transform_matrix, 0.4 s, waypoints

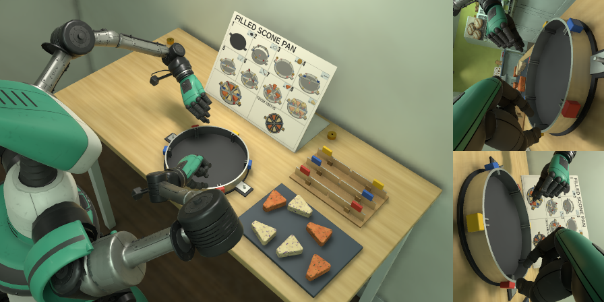R 452 -6 942, 60 -18 -78, 52 83 20, 8, tips 15 31 124, 16 63 126, 6 44 66, -10 41 60, -22 41 54. L 584 212 940, 43 -45 -78, 51 84 -20, 9, tips 15 -30 124, 16 -62 125, 6 -45 67, -10 -42 59, -22 -40 54. Base. Camera 52 -746 2002, 36 56 -75, 85 -52 1
right matrix: -0.614 0.518 0.596 0.452 0.526 0.831 -0.181 -0.006 -0.589 0.202 -0.783 0.942; gripper: 0.008; thumb: 0.015 0.031 0.124; index: 0.016 0.063 0.126; middle: 0.006 0.044 0.066; ring: -0.010 0.041 0.060; little: -0.022 0.041 0.054
left matrix: -0.744 0.510 0.433 0.584 0.309 0.836 -0.454 0.212 -0.593 -0.203 -0.779 0.940; gripper: 0.009; thumb: 0.015 -0.030 0.124; index: 0.016 -0.062 0.125; middle: 0.006 -0.045 0.067; ring: -0.010 -0.042 0.059; little: -0.022 -0.040 0.054
base: 0.000 0.000 0.000

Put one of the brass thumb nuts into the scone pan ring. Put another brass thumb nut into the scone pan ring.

right matrix: -0.615 0.519 0.594 0.453 0.526 0.831 -0.181 -0.006 -0.588 0.201 -0.784 0.951; gripper: 0.009; thumb: 0.015 0.030 0.124; middle: 0.006 0.043 0.074; ring: -0.010 0.039 0.064; little: -0.021 0.039 0.059
left matrix: -0.744 0.510 0.431 0.584 0.309 0.836 -0.454 0.212 -0.592 -0.204 -0.780 0.949; thumb: 0.015 -0.029 0.124; index: 0.016 -0.063 0.125; middle: 0.006 -0.044 0.072; ring: -0.010 -0.040 0.066; little: -0.021 -0.039 0.058
base: 0.000 0.000 -0.001
